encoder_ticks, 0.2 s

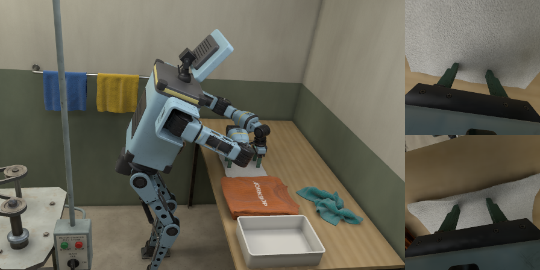R joints 87 14 -94 102 66 -85 88, 378 4 822, 0 1 -100, -2 100 1, 61. L joints 85 4 -79 60 64 -85 54, 553 12 820, 2 -1 -100, 0 100 -1, 63. Torso joints 460. Base. Camera -169 -1777 1981, 18 86 -47, 98 -15 11
3035,2206,976,3205,2799,1083,3052,61,3018,2095,1150,2731,2776,1086,2667,63,460,0,0,2048

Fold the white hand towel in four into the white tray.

3032,2206,975,3201,2797,1088,3049,56,3015,2093,1149,2725,2774,1091,2663,55,460,0,0,2048
